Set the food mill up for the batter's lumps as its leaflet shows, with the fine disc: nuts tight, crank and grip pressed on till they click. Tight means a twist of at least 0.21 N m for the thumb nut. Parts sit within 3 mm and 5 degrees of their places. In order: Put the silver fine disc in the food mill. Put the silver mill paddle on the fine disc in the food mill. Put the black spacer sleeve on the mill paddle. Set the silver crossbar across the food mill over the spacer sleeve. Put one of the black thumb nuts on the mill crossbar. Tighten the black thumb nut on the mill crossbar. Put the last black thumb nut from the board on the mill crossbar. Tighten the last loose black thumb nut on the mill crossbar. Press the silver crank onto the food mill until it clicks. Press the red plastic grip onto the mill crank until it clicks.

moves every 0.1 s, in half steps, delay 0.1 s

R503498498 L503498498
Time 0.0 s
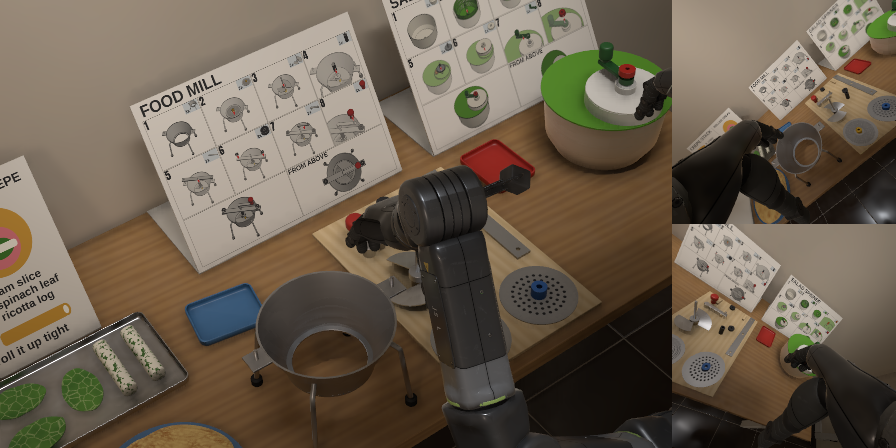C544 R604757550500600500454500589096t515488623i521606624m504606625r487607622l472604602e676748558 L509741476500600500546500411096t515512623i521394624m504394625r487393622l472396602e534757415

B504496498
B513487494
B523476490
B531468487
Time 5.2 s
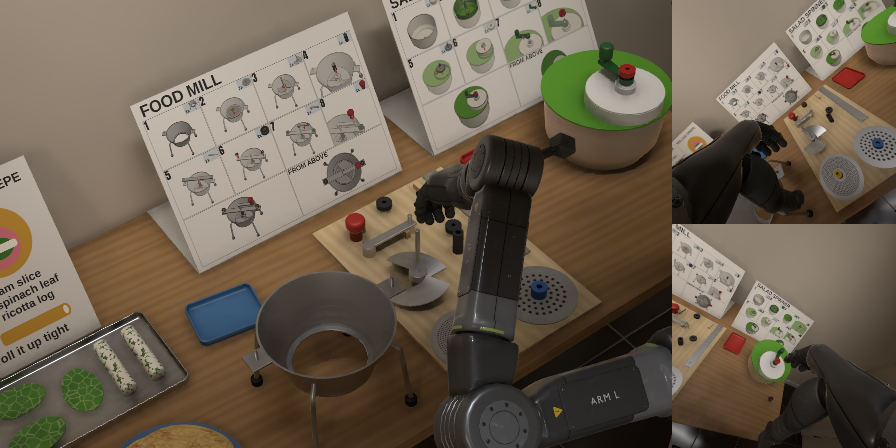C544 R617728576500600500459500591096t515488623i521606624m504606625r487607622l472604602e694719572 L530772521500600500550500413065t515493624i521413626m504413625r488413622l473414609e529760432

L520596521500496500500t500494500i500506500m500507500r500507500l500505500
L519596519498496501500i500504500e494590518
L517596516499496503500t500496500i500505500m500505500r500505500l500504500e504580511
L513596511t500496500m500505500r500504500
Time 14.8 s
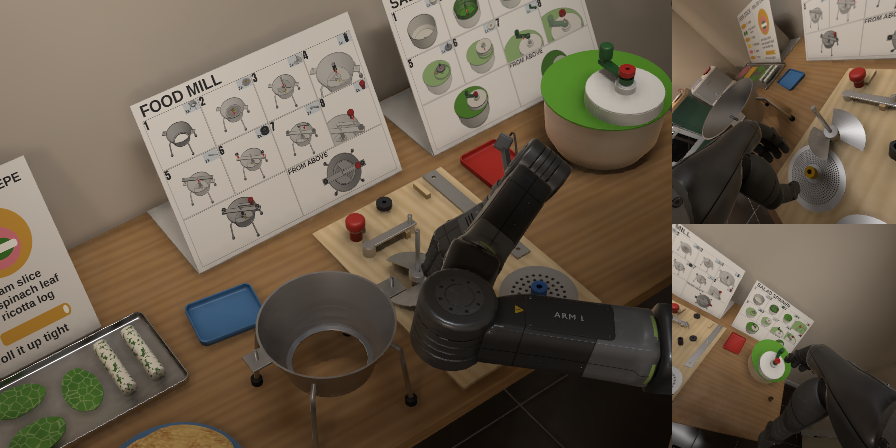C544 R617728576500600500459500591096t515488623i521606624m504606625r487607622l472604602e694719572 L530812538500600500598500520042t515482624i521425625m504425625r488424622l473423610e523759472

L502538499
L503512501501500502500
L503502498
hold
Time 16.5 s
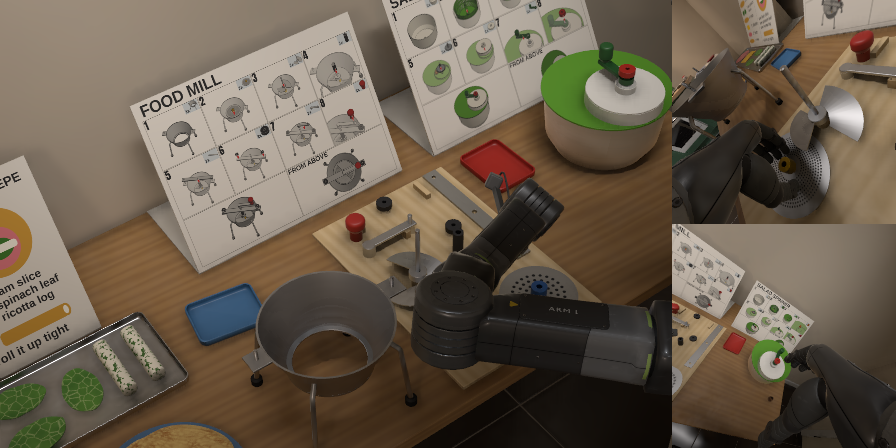C544 R617728576500600500459500591096t515488623i521606624m504606625r487607622l472604602e694719572 L530831539500600500597500526037t515479624i521427625m504427625r488427622l473424610e523765476

Lt500496500i500504500m500504500r500505500
Lt500496500i500505500m500505500r500505500l500503500
Lt500496500m500504500r500505500l500504500
Lt500496500i500505500m500505500r500505500
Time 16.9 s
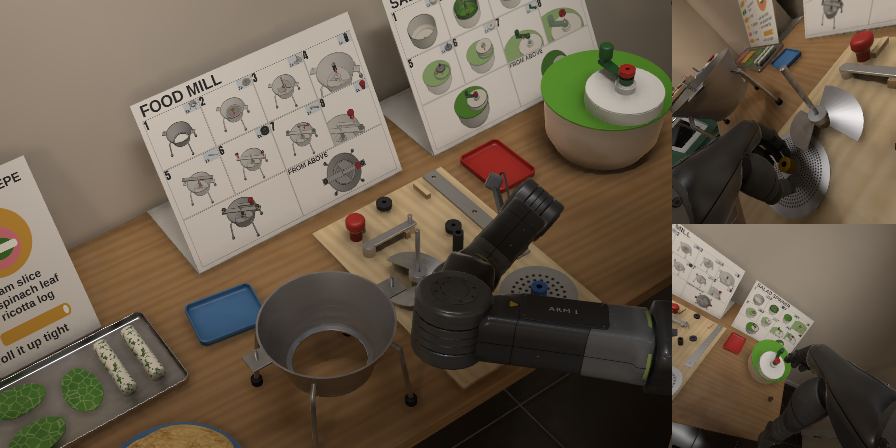C544 R617728576500600500459500591096t515488623i521606624m504606625r487607622l472604602e694719572 L530831539500600500597500526026t515473624i521433625m504433625r488434622l473427610e523765476

Lt500496500i500505500m500505500r500505500l500505500
Lt500496500i500499500m500505500r500505500l500505499
Lt500496500i500498500m500505500r500505500l500506499
Lt500498500i500502500m500500499l500507500
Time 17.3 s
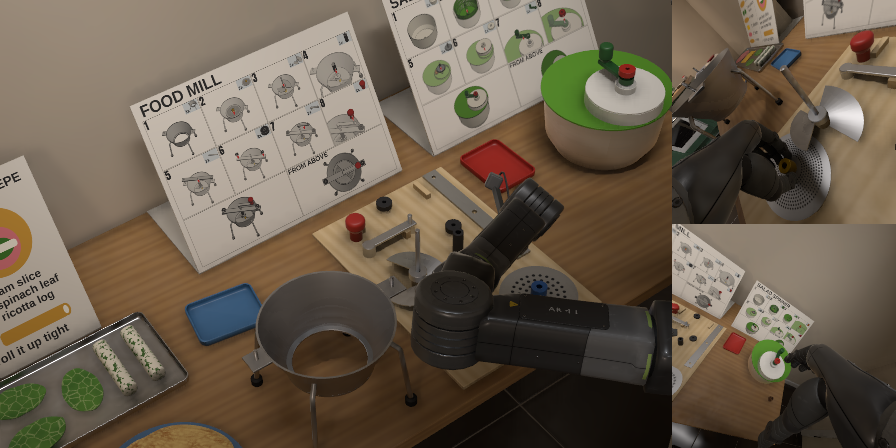C544 R617728576500600500459500591096t515488623i521606624m504606625r487607622l472604602e694719572 L530831539500600500597500526017t515470625i521437626m504438625r488440622l472433609e523765476

Lt500494498i500506499m500501499l500506500
L503496501
L503488501t500495498i500503499
L502476499t500494498i499504499m500502499
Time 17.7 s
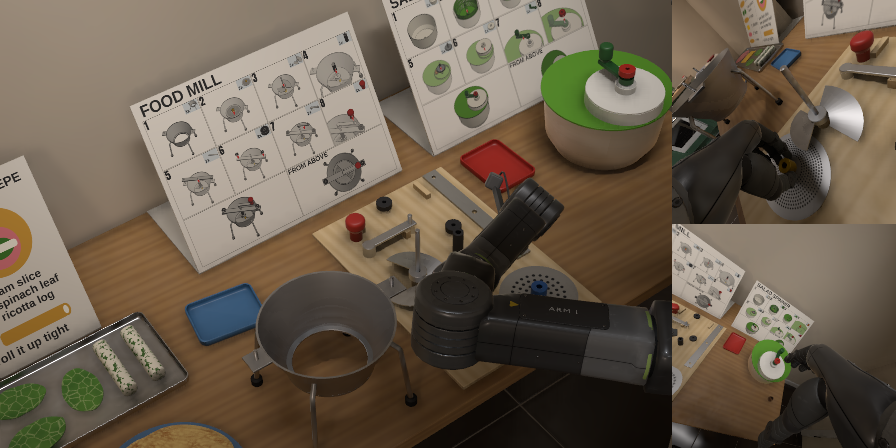C544 R617728576500600500459500591096t515488623i521606624m504606625r487607622l472604602e694719572 L530831539500600500597500526016t515468624i521437625m504438625r488443622l472440609e523765476

L502462499m500503499
L502452499e501480495
L503456498t501493498i500505498e501478495
L503468498t501492498i500506498
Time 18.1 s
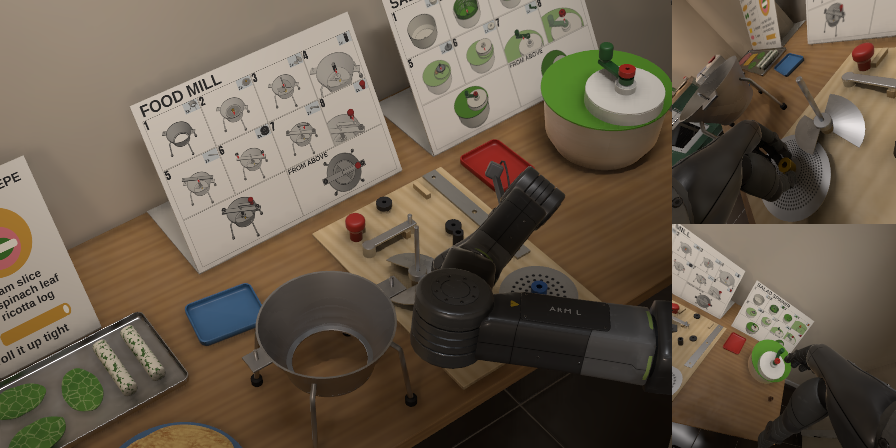C544 R617728576500600500459500591096t515488623i521606624m504606625r487607622l472604602e694719572 L530825539500600500597500526015t515468624i521437626m504438625r488443622l472441609e523763475

L502482499t501490498i500507498
Lm500503498
hold
Lt500491497
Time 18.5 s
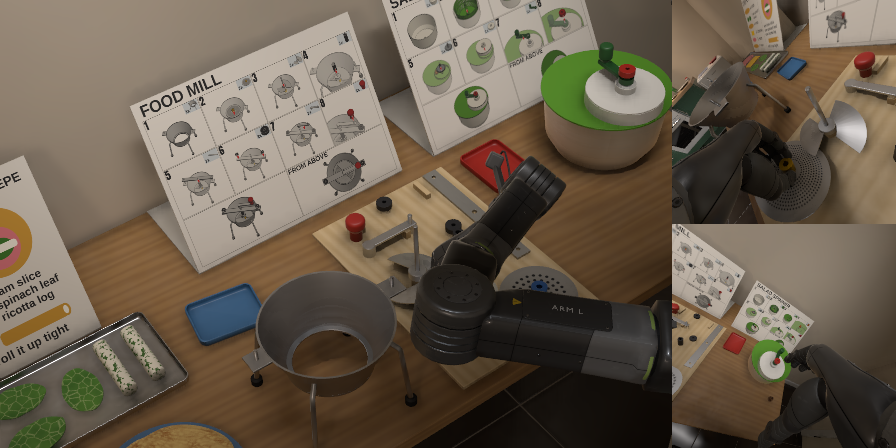C544 R617728576500600500459500591096t515488623i521606624m504606625r487607622l472604602e694719572 L530821539500600500597500526015t515467624i521437626m504438625r488443622l472441609e523761475

L503496498
L505500492
L508506486
L511512479
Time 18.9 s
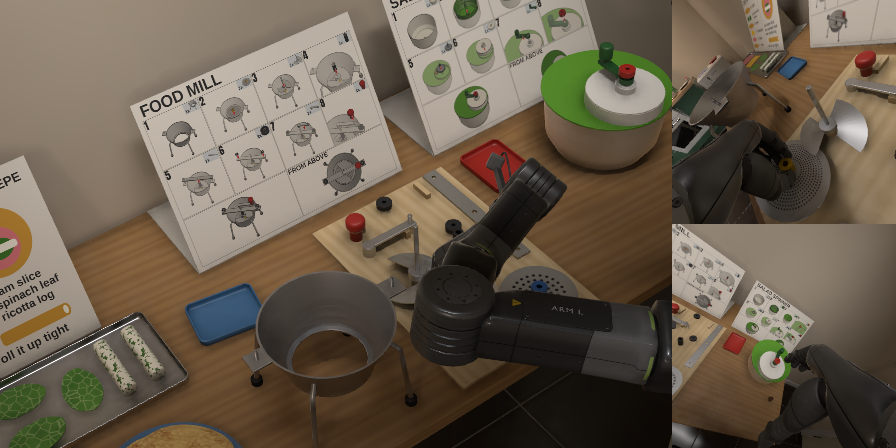C544 R617728576500600500459500591096t515488623i521606624m504606625r487607622l472604602e694719572 L530821538500600500597500526015t515467624i521437626m503438625r488443622l472441609e523761474

L512518474
L515522470
L513522471
L512520477
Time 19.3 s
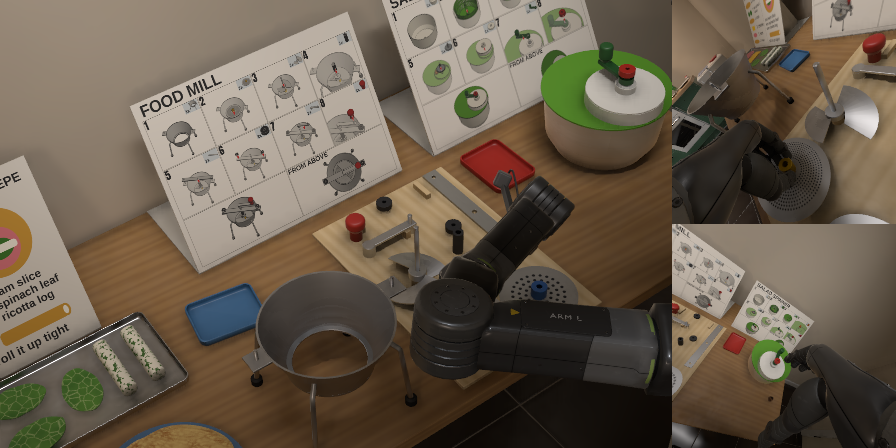C544 R617728576500600500459500591096t515488623i521606624m504606625r487607622l472604602e694719572 L533826532499600500597501526015t515467624i521437626m503438625r488443622l472441609e522763471

L510518485
L506516491
L504514495t501493498i500505498m501503499
Lt500498500i500501500m500501500
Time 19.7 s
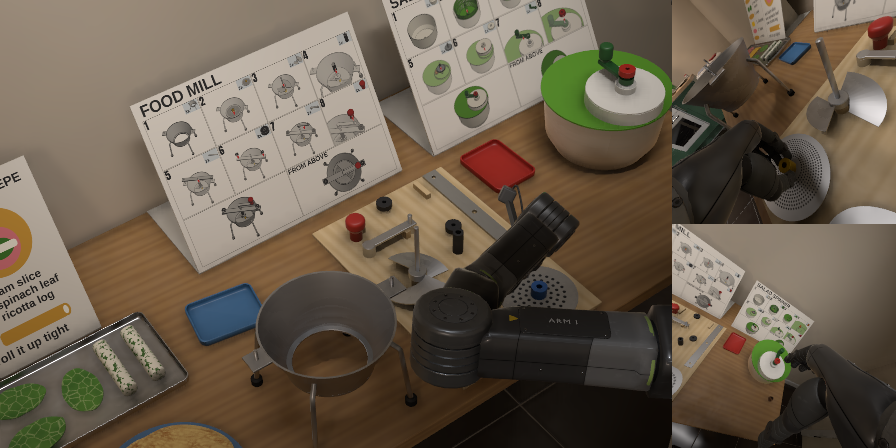C544 R617728576500600500459500591096t515488623i521606624m504606625r487607622l472604602e694719572 L534831530499600500597501526014t515468624i521438625m503438625r488443622l472441609e522765469

Lt500501500i500499500m500499500l500499500
Li500498501m500498500r500498500l500498500
Lt500501500i500497500m500497500r500497500l500497500
Lt500502500i500497500m500497500r500496500l500497500
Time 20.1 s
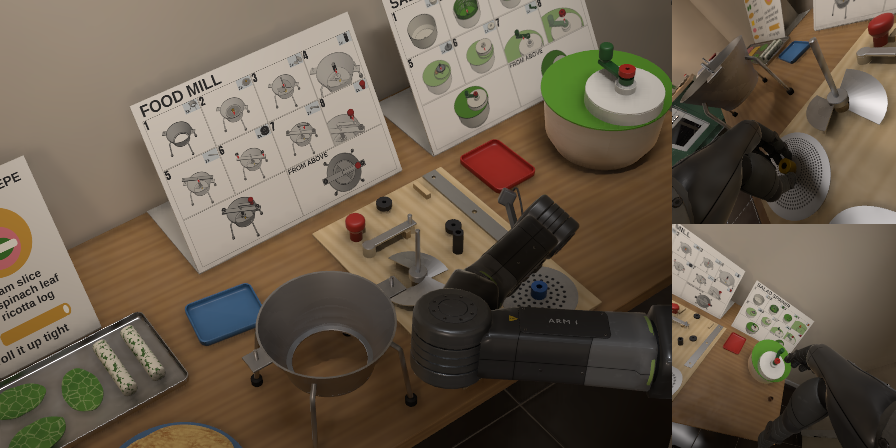C544 R617728576500600500459500591096t515488623i521606624m504606625r487607622l472604602e694719572 L534831529499600500597501526018t515470624i521436626m504437625r488442622l472440609e522766469

Lt500506500i500494500m500494500r500493500l500493500
Lt500507500i500494500m500494500r500488500l500490500
Ll500490500
Lm500497501r500493500
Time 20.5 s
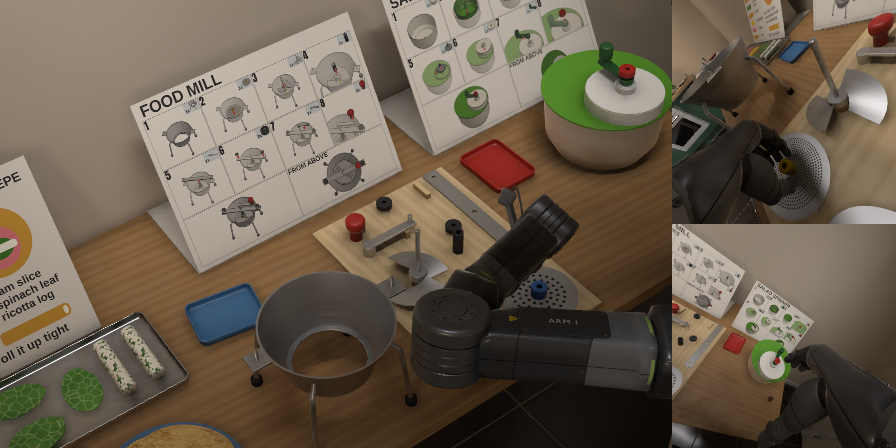C544 R617728576500600500459500591096t515488623i521606624m504606625r487607622l472604602e694719572 L534831529500600500597500526030t514475624i522430626m504431625r488432622l472431609e522766469

hold
Lt501501500
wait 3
Lt500497500i499503500m500504500r500503500l500503500
Lt500495500i499505500m500506500r500505500l500506500
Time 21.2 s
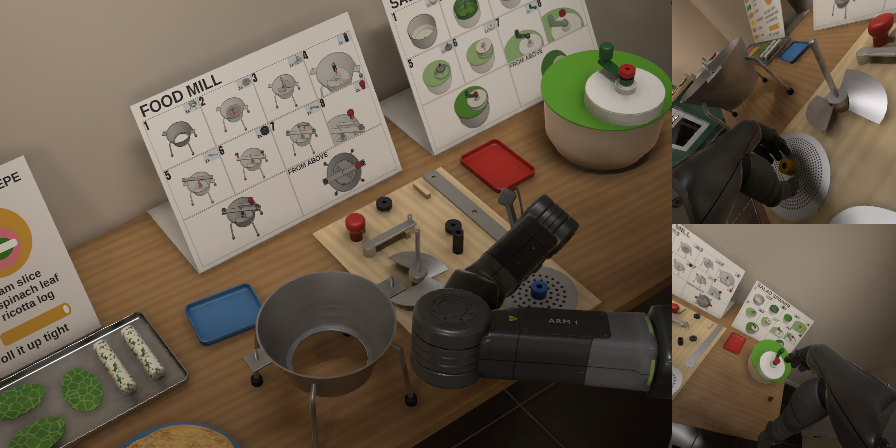C544 R617728576500600500459500591096t515488623i521606624m504606625r487607622l472604602e694719572 L534831529500600500597500526033t515477624i521429625m504429626r488428622l472426609e522766469

L504500500i500505500m500506500r500505500
Lt500496500i500506500m500506500r500505500l500505500
L502498499t500496500i500506500m500506500r500505500l500505500
Li500506500m500506500r500505500l500505500
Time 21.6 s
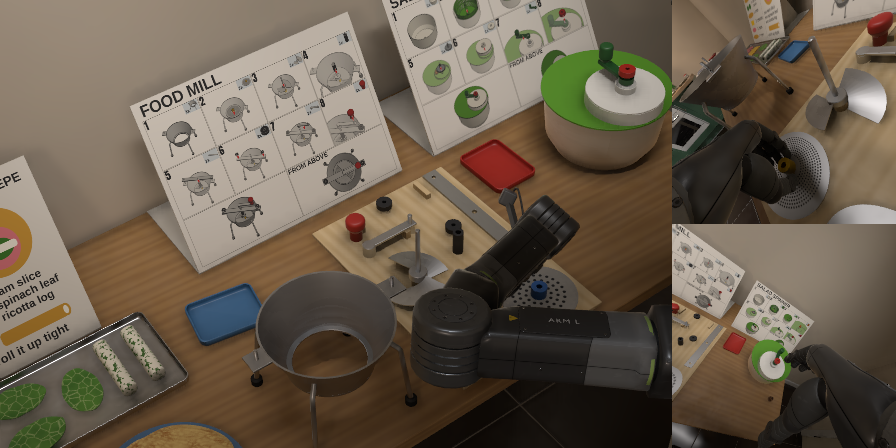C544 R617728576500600500459500591096t515488623i521606624m504606625r487607622l472604602e694719572 L534832530500600500597500526021t515472624i521436626m504436626r488434622l472433609e522766470

Lt500496500i500506499m500506499r500505500l501505500
Lt500500499i500502499m500501499r500507500l501506500
Lt500494498i500502499m501501499r500507500l500506500
Lt501490497i500504499m501502499
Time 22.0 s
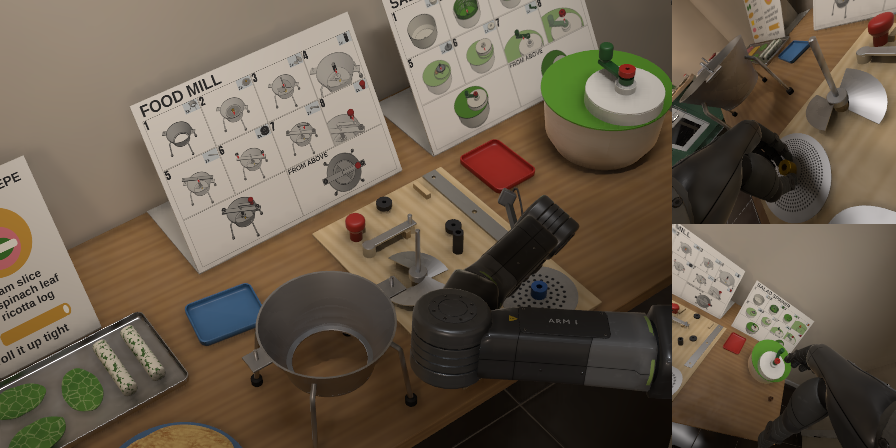C544 R617728576500600500459500591096t515488623i521606624m504606625r487607622l472604602e694719572 L534831529500600500597500526017t515471624i521439625m503440626r488442622l473440609e522766469

Lt501488497i500505499
hold
L502496499i499507498m500505498
L502488499r500501500
L502476499
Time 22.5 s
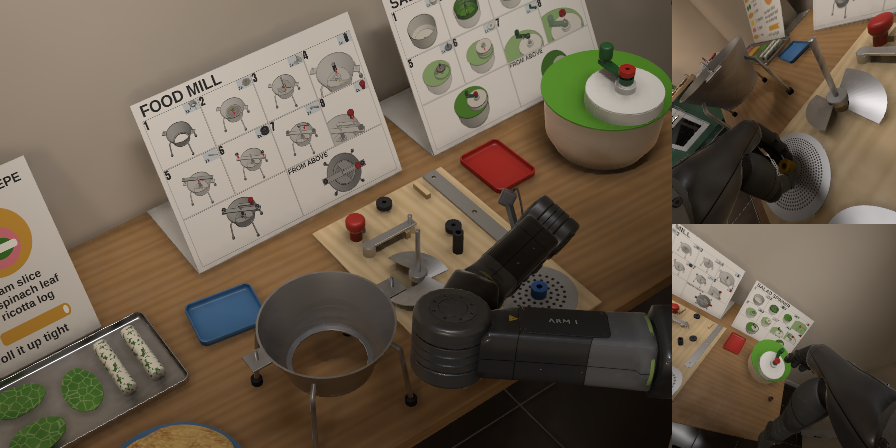C544 R617728576500600500459500591096t515488623i521606624m504606625r487607622l472604602e694719572 L534831529500600500597501526014t516469624i521439626m504440626r488445622l472443609e522766470

L504462500
L504454500
L502456499
L502468499e500482493
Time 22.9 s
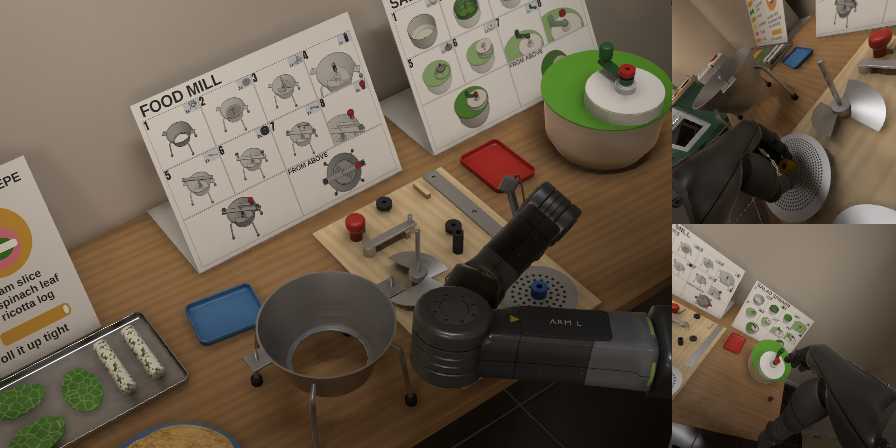C544 R617728576500600500459500591096t515488623i521606624m504606625r487607622l472604602e694719572 L534824530500600500597500526014t516469624i521439626m504440626r488446622l472443609e522764469

L502482499e501486497
Le500496500
hold
hold
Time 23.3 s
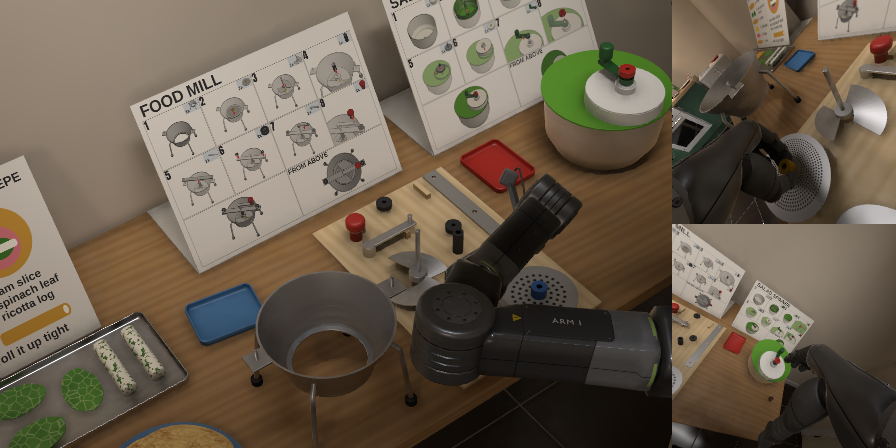C544 R617728576500600500459500591096t515488623i521606624m504606625r487607622l472604602e694719572 L534821529500600500597500526014t516469624i521440626m504440626r488446622l472443609e522762468

hold
hold
L503496498
hold
hold
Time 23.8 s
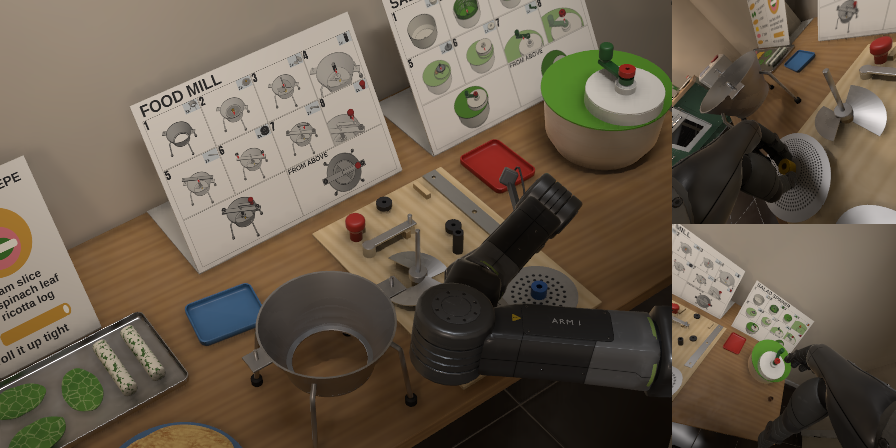C544 R617728576500600500459500591096t515488623i521606624m504606625r487607622l472604602e694719572 L534821529500600500597500526014t516469624i521440626m504440626r488446622l472443609e522762468

L501484497
L501466497
L498440497500502500500e501476486
L495414496500506500500e508452479
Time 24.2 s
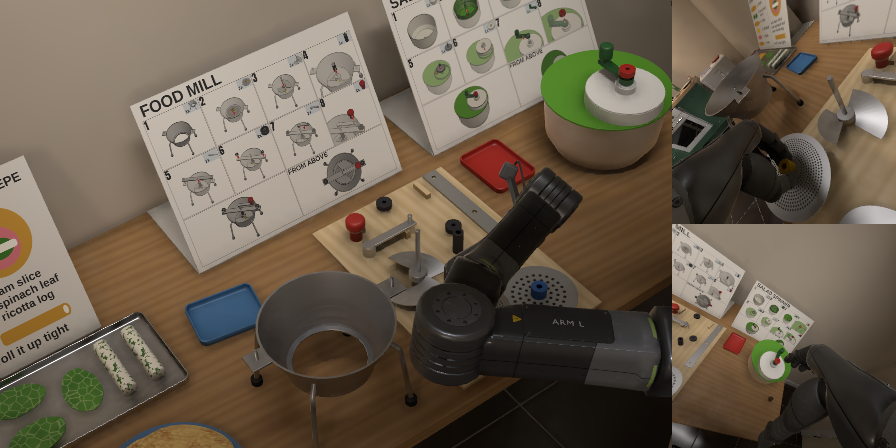C544 R617728576500600500459500591096t515488623i521606624m504606625r487607622l472604602e694719572 L534816529500600500597500526014t516469624i521440626m504440626r488446622l472443609e522761467

L491398494500508500500e510440470
L488394491500512500500e513448467
L474398488500522500500
L463408481498530501500
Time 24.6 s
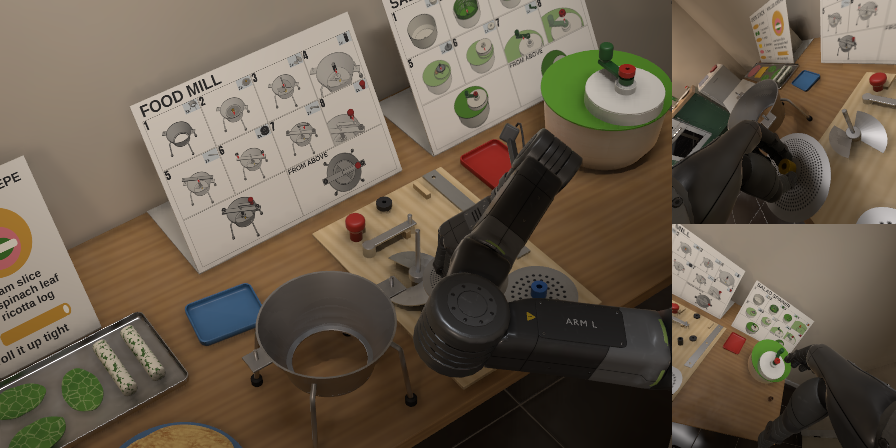C544 R617728576500600500459500591096t515488623i521606624m504606625r487607622l472604602e694719572 L531795528500600500598500518014t516469624i521440626m504440626r488446622l472443609e524751461

L453434477499534503500
L451460476501538502500
L451482476500538500500
L451492476501538502500
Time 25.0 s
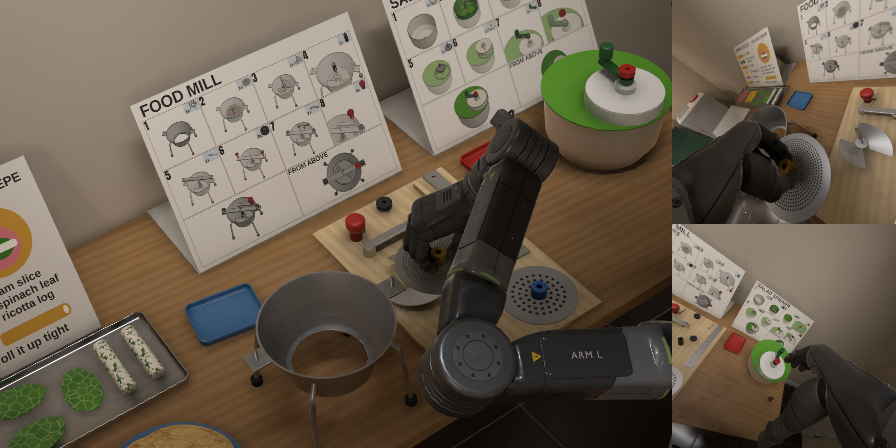C544 R617728576500600500459500591096t515488623i521606624m504606625r487607622l472604602e694719572 L520784523500600500600500491014t516469624i521440626m504440626r488446622l472443609e525755449

L452496475501538502500
L452496475501538502500
L450496474499538503500
L450496474499538503500
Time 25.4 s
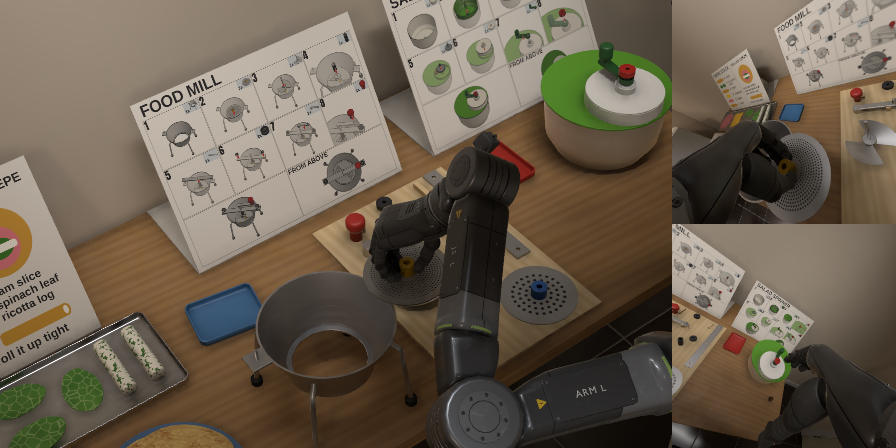C544 R617728576500600500459500591096t515488623i521606624m504606625r487607622l472604602e694719572 L509783518500600501593501464014t516469624i521440626m504440626r488446622l472443609e526765437

L452496475501538502500
L453498477501538502500
L451498476501538502500
L451498476501538502500
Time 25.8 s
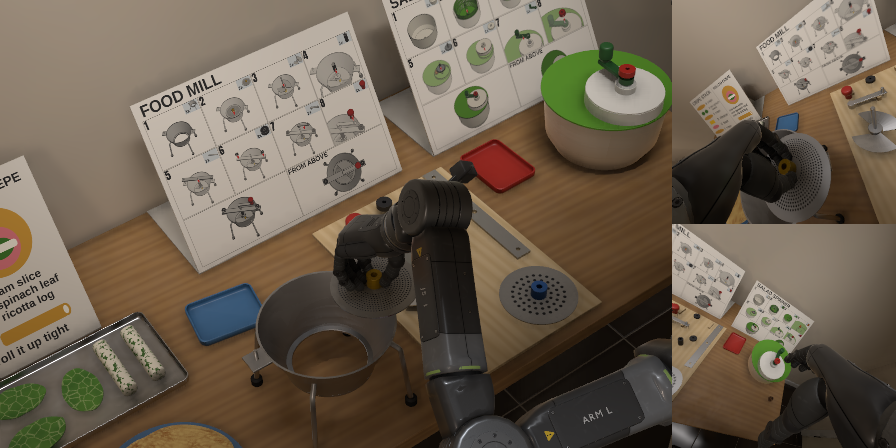C544 R617728576500600500459500591096t515488623i521606624m504606625r487607622l472604602e694719572 L498783513499600501579501439014t516469624i521439626m504440625r488446622l472443609e529773430

L451504476500538500500
L453512477500536500500
L460516480501534502500
L469518484501530502500
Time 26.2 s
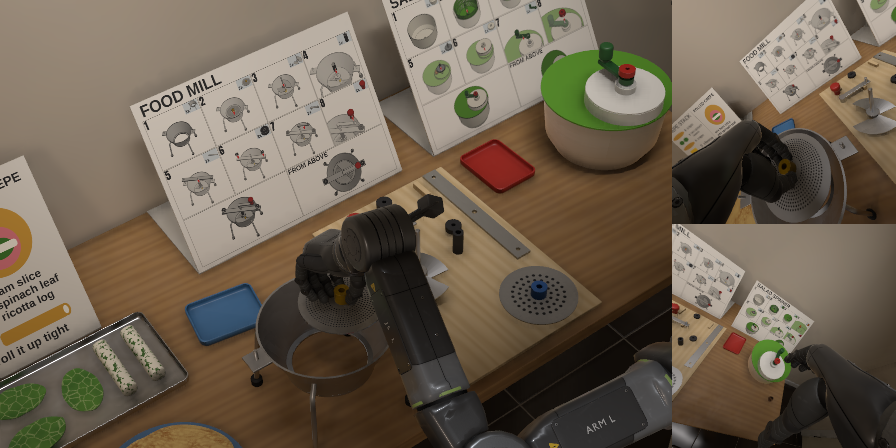C544 R617728576500600500459500591096t515488623i521606624m504606625r487607622l472604602e694719572 L487786508500600502560501420014t516469624i521439626m504440625r488446622l472443609e531776427

L479518489499518503500
L489516493499508503500
L497508495
hold
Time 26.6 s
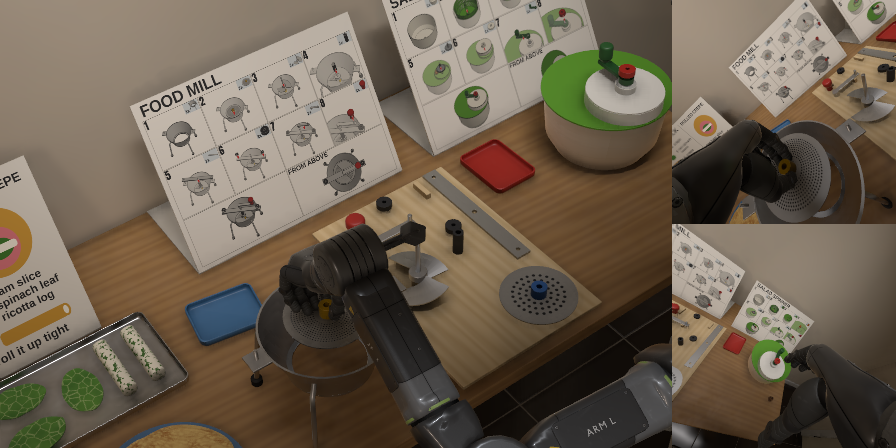C544 R617728576500600500459500591096t515488623i521606624m504606625r487607622l472604602e694719572 L482790506499600501549502413014t516469624i521439626m504440625r488446622l472443609e531778426

L503496501
L503496501
hold
hold
L503496501
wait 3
L501508502e501510502
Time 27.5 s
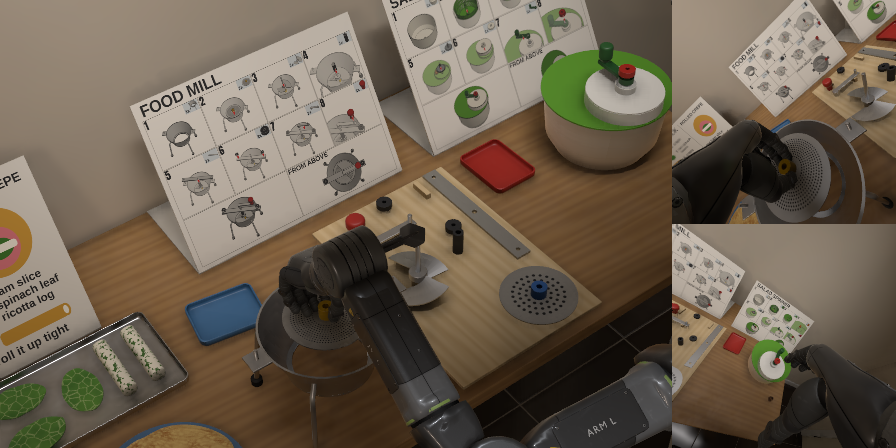C544 R617728576500600500459500591096t515488623i521606624m504606625r487607622l472604602e694719572 L482790506499600502549502413014t516469624i521439626m504440625r488446622l472443609e531778426

L501524502502500499500
L500546500
L500562500
L500568500
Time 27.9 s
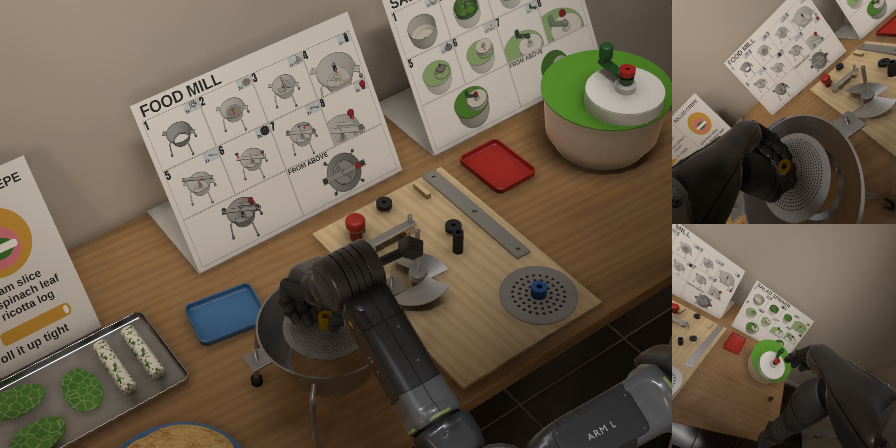C544 R617728576500600500459500591096t515488623i521606624m504606625r487607622l472604602e694719572 L482798506499600502549502413014t516469624i521439626m504440625r488446622l472443609e532780425

L502564499
L503550498e510520489
L503534498
L503520501
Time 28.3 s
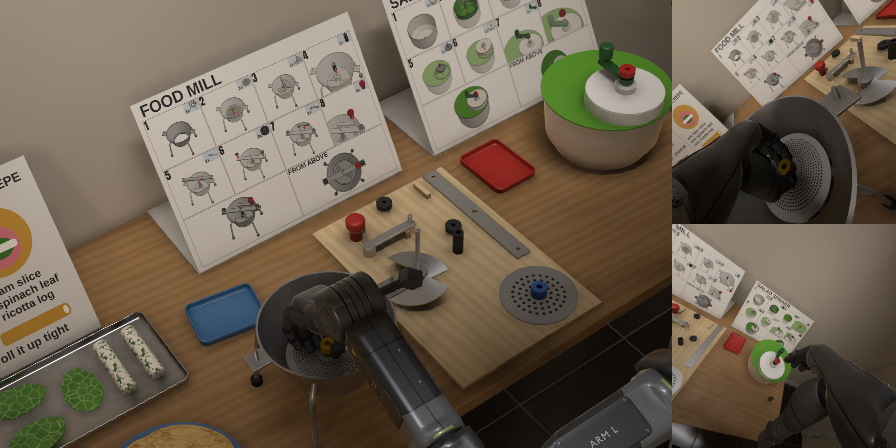C544 R617728576500600500459500591096t515488623i521606624m504606625r487607622l472604602e694719572 L481811506499600502549502413014t516469624i521439626m504440625r488446622l472443609e535784422

L503514501
hold
hold
L502498499t500490498m500503499
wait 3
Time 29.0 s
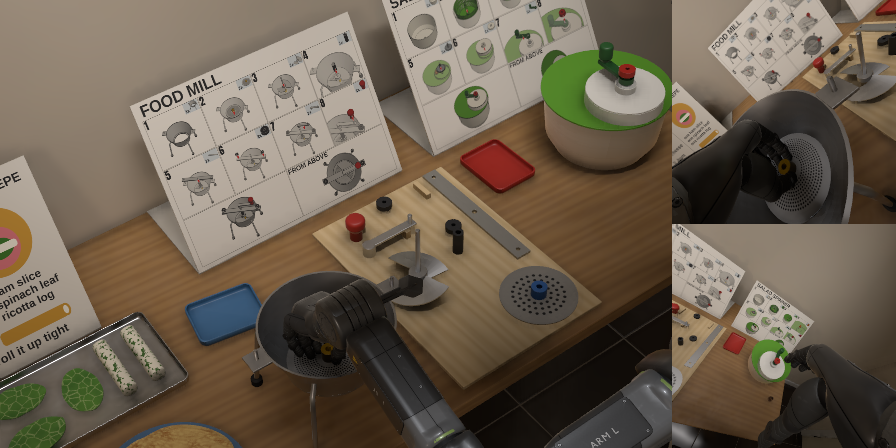C544 R617728576500600500459500591096t515488623i521606624m504606625r487607622l472604602e694719572 L481814506499600502549502413014t516469624i521439626m504440626r488446622l472443609e535785421

L502496499t500495499i500504499m500502500
L502492499t500501500i500501500m500501500
L503492501i500499500m500499500r500499500l500499500
L503492501t500501500i500498500m500498500r500498500l500498500
Lt500501500i500497500m500497500r500497500l500497500
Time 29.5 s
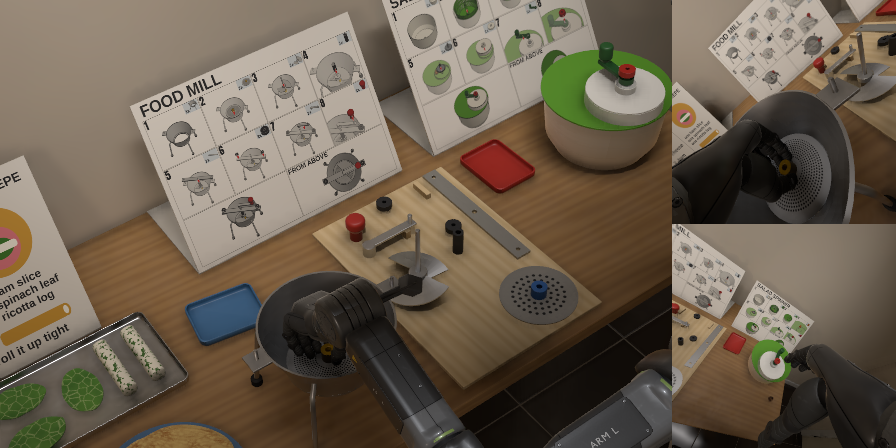C544 R617728576500600500459500591096t515488623i521606624m504606625r487607622l472604602e694719572 L481813506499600502549502413017t515471625i521438626m504439626r488446622l472443609e535785421

Lt500502500i500497500m500497500r500496500l500496500
Lt500508499i500492499m500491499r500492499l500489500
Lt500510499i500489499m500489499r500487500l500484500
Lt500507500i500491500
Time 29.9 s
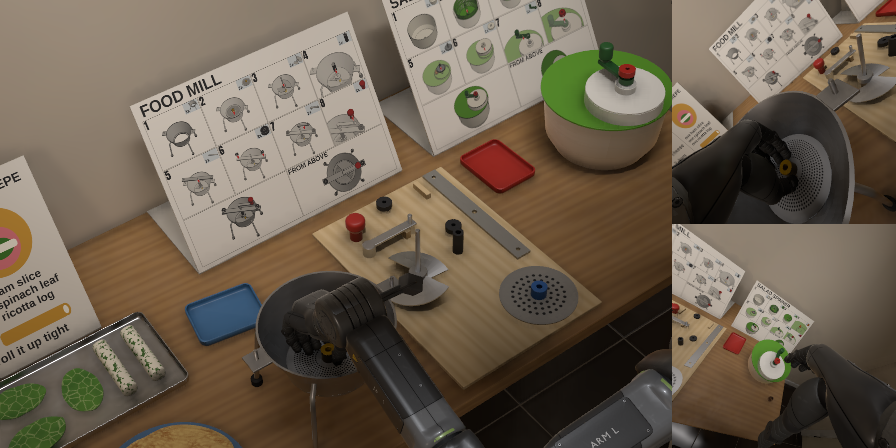C544 R617728576500600500459500591096t515488623i521606624m504606625r487607622l472604602e694719572 L481813506499600502549502413028t515476624i521432625m503432626r488439621l472435609e535785422

Lr500489500l501492500
Lr500493500
L503492501
L503480501
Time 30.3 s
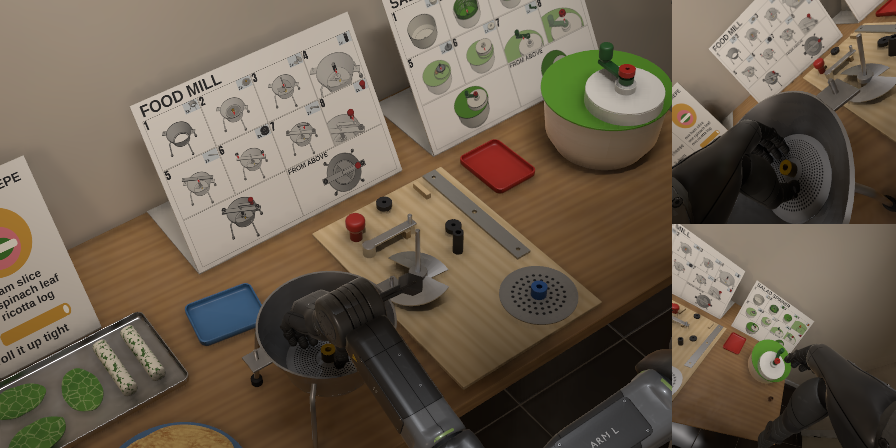C544 R617728576500600500459500591096t515488623i521606624m504606625r487607622l472604602e694719572 L481813506499600502549502413040t515481624i521425626m503426625r488426621l473424609e535785422

L502460499
L502432499
L506410506
L515402517
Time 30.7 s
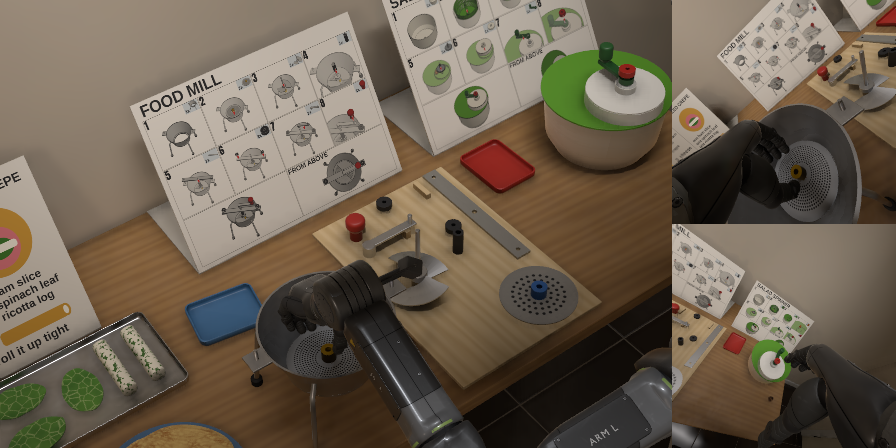C544 R617728576500600500459500591096t515488623i521606624m504606625r487607622l472604602e694719572 L481802506499600503549503413040t515481624i521425626m503426625r488425622l473423609e534783423

L529410536499498498500
L544432562499496498500
L559458581498494501500
L563480588498494501500
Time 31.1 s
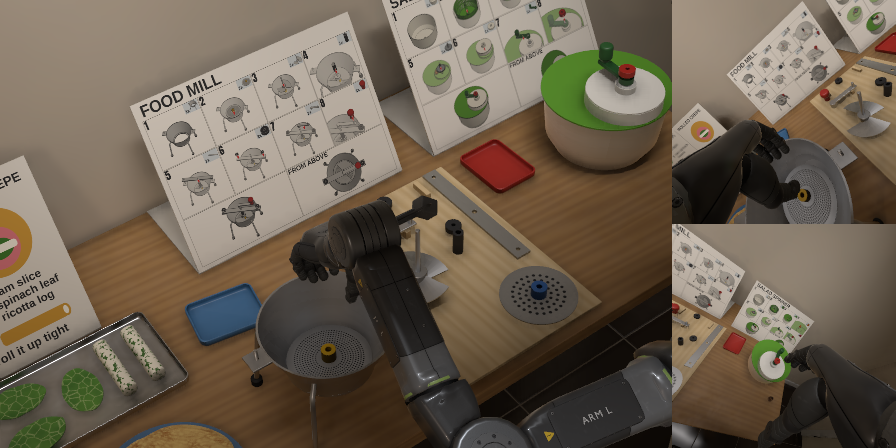C544 R617728576500600500459500591096t515488623i521606624m504606625r487607622l472604602e694719572 L488786516500600502551502414040t515481624i521425626m503426625r488425622l473423609e529774430

L563492588500494500500
L563500588500496500500e488454549
L564510587500496500500e490452553
L561524585500494500500e491458555
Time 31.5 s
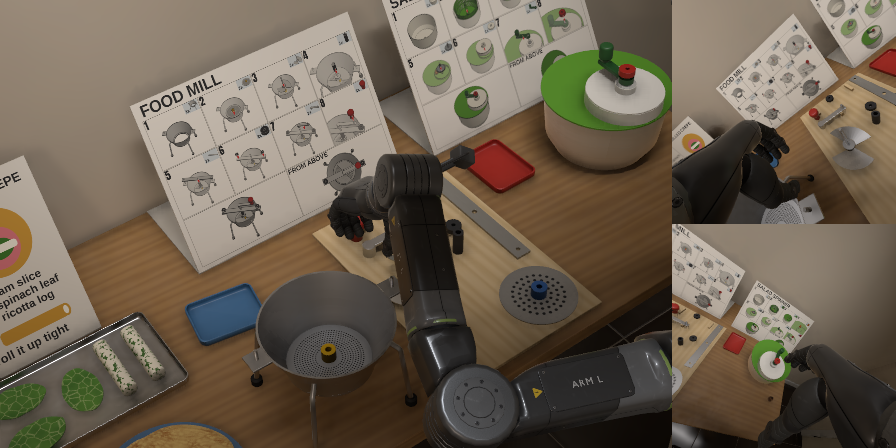C544 R617728576500600500459500591096t515488623i521606624m504606625r487607622l472604602e694719572 L501785536500600501555501416040t515481624i521425626m503426625r488425622l473423609e526764440

L558536580500494500500e493466558
L554540575500494500500e496466559
L545536559500496500500
L529530536
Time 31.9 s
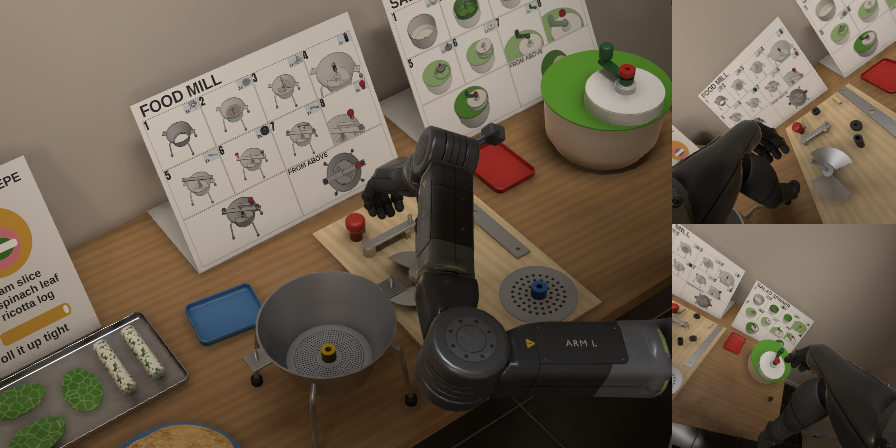C544 R617728576500600500459500591096t515488623i521606624m504606625r487607622l472604602e694719572 L513793553500600500558500419040t515481624i521425626m503426625r488425622l473423609e524755453

L514522515
L507508503
L504500500
hold
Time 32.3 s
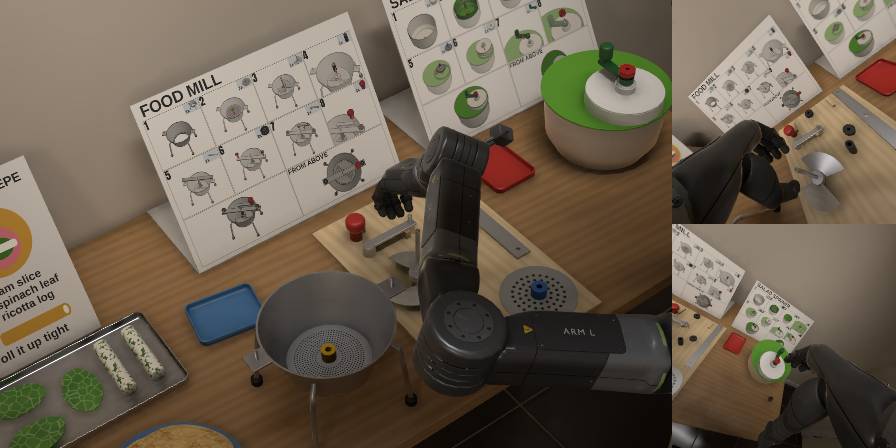C544 R617728576500600500459500591096t515488623i521606624m504606625r487607622l472604602e694718572 L516798556500600500559500419040t515481624i521425626m503426625r488425622l473423609e524754457

hold
hold
Lt500506501i499493501m501507497r500503499
Lt499516501i497482501m501522483r500518490l502511498
L502496499t500525500i496477500m502530462r502532471l504527487
